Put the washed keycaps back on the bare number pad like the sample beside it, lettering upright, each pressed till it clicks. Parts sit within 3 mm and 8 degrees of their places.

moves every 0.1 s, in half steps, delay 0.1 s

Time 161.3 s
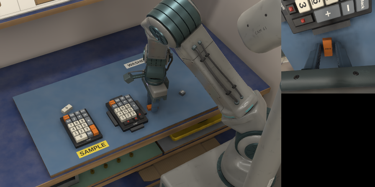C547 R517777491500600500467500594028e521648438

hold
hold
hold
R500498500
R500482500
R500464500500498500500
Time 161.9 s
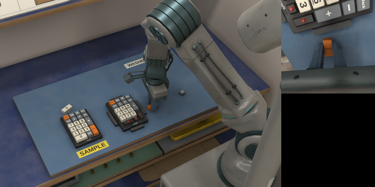C547 R517777491500600500467500595016e521648438

R497456497500486500500
R494460492500470500500
R486468486500442500500
R482478479500418500500
R479490475502402499500
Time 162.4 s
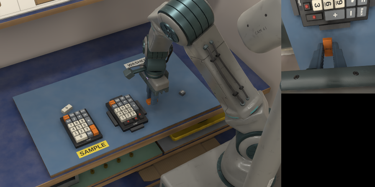C547 R515768489500600500447500585016e527642433

R478498474502394499500
R475500474500390500500
R475500474500392500500
R477500475500396500500e514494504
R479502475500406500500
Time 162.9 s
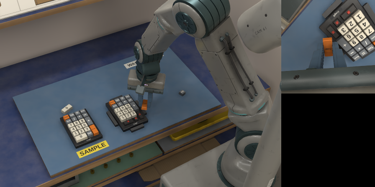C547 R509766483500600500400500506016e535637435

R485508482500430500500
R492512491500456500500
R496510495500478500500
R499504498
hold
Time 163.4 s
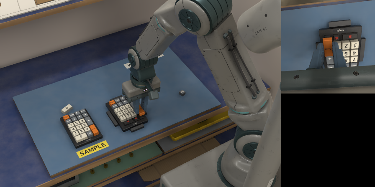C547 R506768479500600500412500452016e535638437

hold
R500508503502500499500
R500516503
R500518503
R501514502
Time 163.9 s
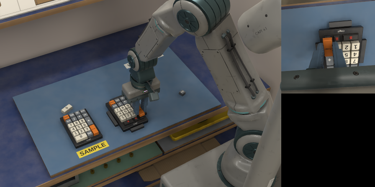C547 R506770479500600500413500451016e534638437

hold
R500504500500498500510
R500504500500498500506
hold
hold
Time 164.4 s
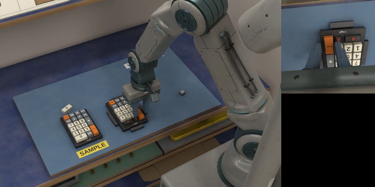C547 R506771479500600500413500451026e534639439

R499502498
R499498498
R500492500
R500490500
R500492500500500500478
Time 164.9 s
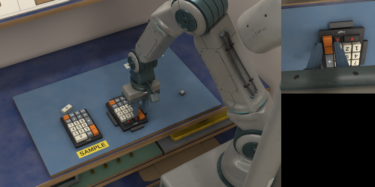C547 R506771479500600500413500451022e534639438

hold
hold
hold
R500502500
R500510500
R500518500
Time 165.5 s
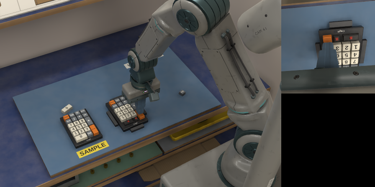C547 R506770479500600500413500451000e534638438

R500526500
R500532500
R500534500
hold
hold
R500508500
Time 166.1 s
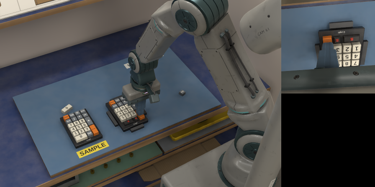C547 R506772479499600500413499451000e533639439

R497484500499502498500
R483476501500510500500
R466476503500520500528
R430490509500540500500
R398496515500558500500
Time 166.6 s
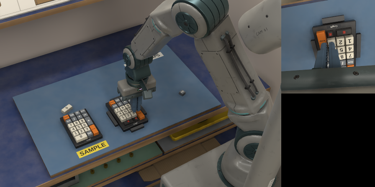C547 R501768479500600500408500460019e534639436

R379498515500568500500
R372500516498574501500
R368500517500576503500
R369502518501576502500e418576477
R375506516500572500500e423582483
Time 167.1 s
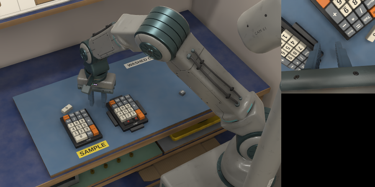C547 R468768484500600500403500523028e515652431

R384512514498566501500e434582496
R415516514500550503500
R450516508501532502500
R478508505
hold
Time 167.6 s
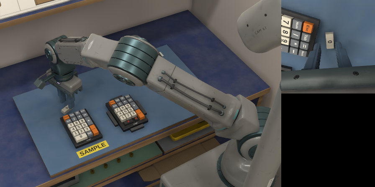C547 R446771487501600500423501564028e499670429

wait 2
R500500500
hold
R500510500
R500524500
R500532503
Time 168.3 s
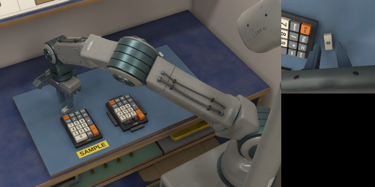C547 R445772487500600500423500564028e499671430

R500530503
R500520500
hold
R500502500
hold
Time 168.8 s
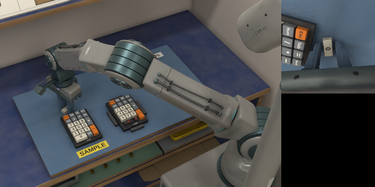C547 R445778487500600500423500564028e497674431

R500500500500502500472
hold
hold
hold
R500490500
R500470500
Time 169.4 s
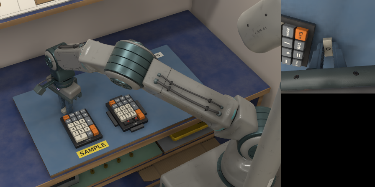C547 R445778487500600500423500564016e497674431

R509458498
R522456495498504501500
R547464487498510501500
R573474478500516500500
R596484469500520500500
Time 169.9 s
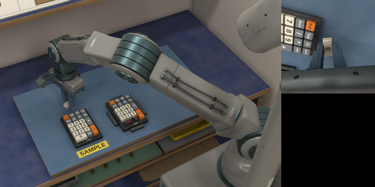C547 R450769486500600500425500567016e502666428

R607492465499522498500e544442463
R612498466499522498500
R612502466500522497500
R610502466502522499500
R605502467500522500500
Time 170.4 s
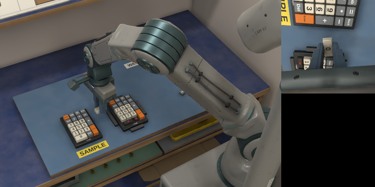C547 R477767477500600500440500580016e514651420

R586504472499518498500
R558510482499512498500
R531512490499506498500
R513508497
R503502500
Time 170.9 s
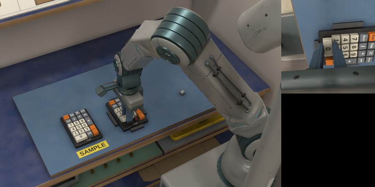C547 R496768471500600500451500587016e523643419

hold
hold
R500508500
R501514502
R500516503
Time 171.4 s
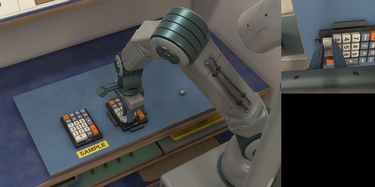C547 R497769471500600500451500587016e522644419

R501512502
R500506500
R500502500500498500510
R500502500500498500506
hold
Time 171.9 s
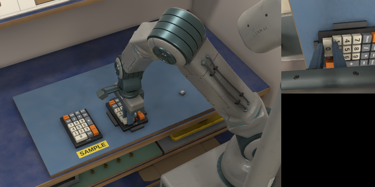C547 R497771471500600500451500587020e521645420

hold
hold
R498496501
R498490501
R500490500
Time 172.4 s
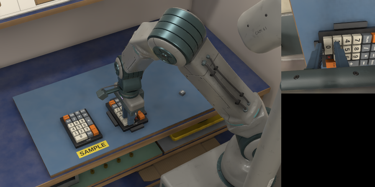C547 R497771471500600500450500587022e521645420

R502494499500500500478
hold
hold
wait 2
R500508500
R500518500
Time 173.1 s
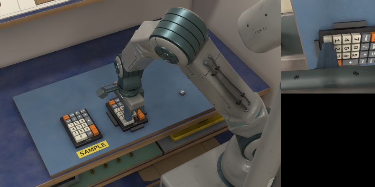C547 R497770471500600500450500587000e522644419

R500528500
R500530500
R498532501
hold
R500532500
hold
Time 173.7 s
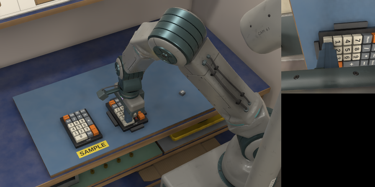C547 R497771471499600500450500587000e521645420

R500528500
R500508500
R501486502
R512476511
R529476522500496500528
R554488543500490500500
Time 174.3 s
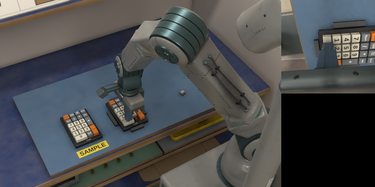C547 R498769472500600500450500587000e523643420

R575496562500486500500e521488547
R594500575500484500500
R601500580500484500500
R602500581502482499500
R602500581502482499500
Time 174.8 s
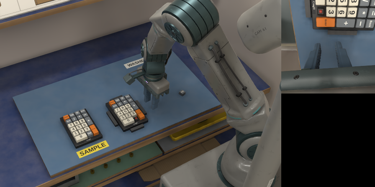C547 R517768488500600500440500580028e529640433

R595506577502484499500
R587510570500486500500
R566514551500488500500
R541516533500492500500
R517510514502496499500
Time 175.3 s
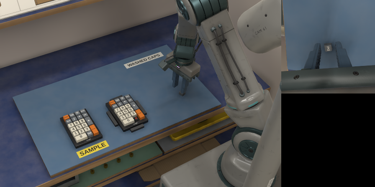C547 R541769506500600500430500571028e537642451

R505504506
hold
R500500500
R500502500
R499516498
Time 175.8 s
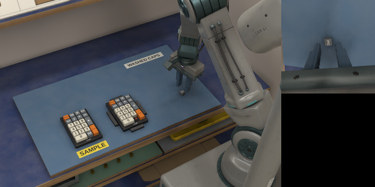C547 R543771508500600500428500570028e537642454

R499530498
R500532500
R500524500
R500514500
R500506500
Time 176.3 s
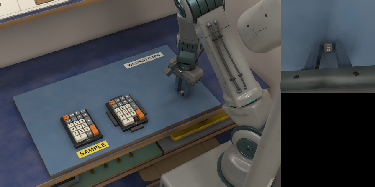C547 R543777508500600500428500570028e536645458

hold
R500500500500498500472
R500500500e493502498
R500500500500500500500
hold
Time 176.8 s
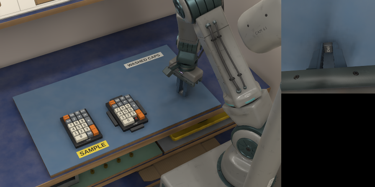C547 R543777508500600500428500569017e535646458

R500496500
R500480500
R499464498500498500500
R495458494500488500500
R487460487500472500500
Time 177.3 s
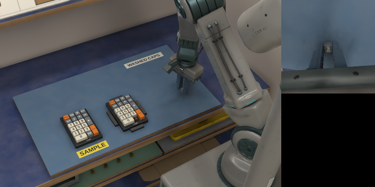C547 R543772508500600500427500569017e536644455

R472470476500444500500
R460480465500420500500
R453490459500404500500
R450496459500398500500
R448500457502394499500
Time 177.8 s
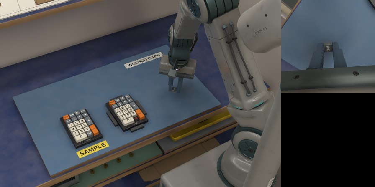C547 R534766500500600500401500511016e542638448

R448500457502394499500
R447500456499394498500
R447500458500394500500
R448500457500394500500e501496489
R450500456500396500500
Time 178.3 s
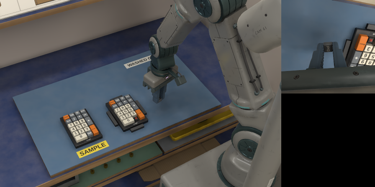C547 R520767489500600500435500424016e545635445

R447500456500396500500
R448500457500396500500
R451500460500400500500
R455502462500408500500
R466508471500432500500
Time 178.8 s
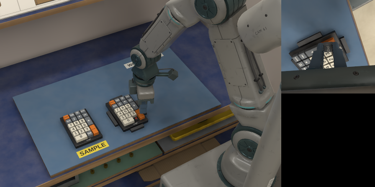C547 R507767478500600500522500403016e544635443

R480514483500458500500
R491510492500480500500
hold
hold
hold
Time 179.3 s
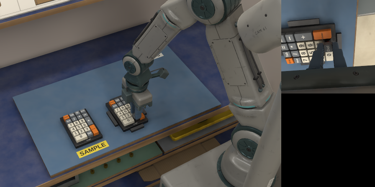C547 R503769474500600500548500413016e542636445

R501508502500500500500
R501516502500498500500
R501518502
R500514500
hold
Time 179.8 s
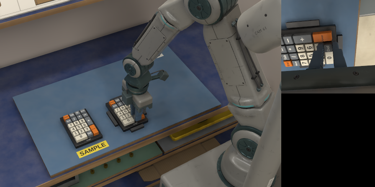C547 R503771474500600500549500413016e541638446

R500504500500500500510
R500504500500500500506
hold
hold
hold
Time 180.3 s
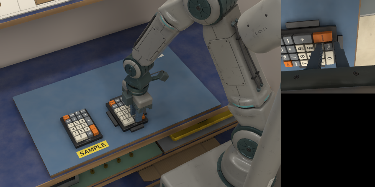C547 R503771474500600500549500413022e540638446

R500498500
R500492500
R501490502
R501492502500500500478
hold
hold
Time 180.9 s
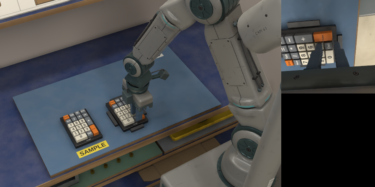C547 R503770475500600500549500413022e541637446

hold
R500502500
R500510500
R500518500
R500526500
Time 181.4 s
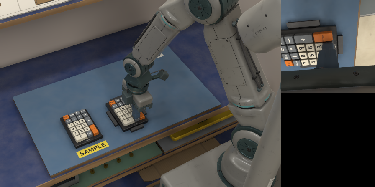C547 R503771475500600500549500413000e541637446

R500532500
R500534500
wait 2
R500508500
R500484500
R502474499500508500500
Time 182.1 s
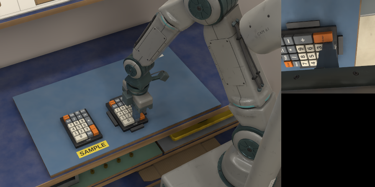C547 R503771475500600500549500413000e540638446

R504470499501518502540
R509464505500534500540
R519452513498548501540
R537442519498556501540
R553440526500560500540
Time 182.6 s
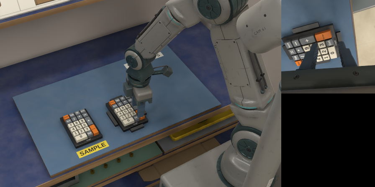C547 R505763476500600500528500404040e547634441

R568440537500562500540
R581440544500562500500
R595442551499560498500
R599448553499554498500
R580462543500540500500
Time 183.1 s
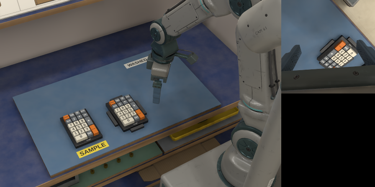C547 R524747486500600500473500404110e562627434

R553476529500526500500
R524490514
hold
R501500502500500500500
hold
